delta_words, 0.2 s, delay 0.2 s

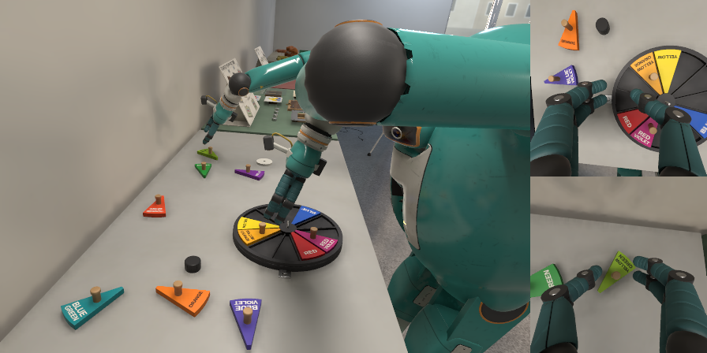R -180 375 1171, -48 82 32, 9 -31 94, 42, tips 0 -32 146, 12 28 147, -12 28 147. L 40 339 597, -37 92 -8, 15 14 98, 32, tips 0 25 146, 12 -24 147, -12 -24 147. Base. Camera 460, 2 41 91, 100 -5 0

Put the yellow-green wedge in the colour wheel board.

R right 0 close 5t500504500i500500500m500500500 L left 73 up 10 near 74 tipaway 5 cw 4 tipleft 2 open 1t500501500i500501500m500500500 B500500500
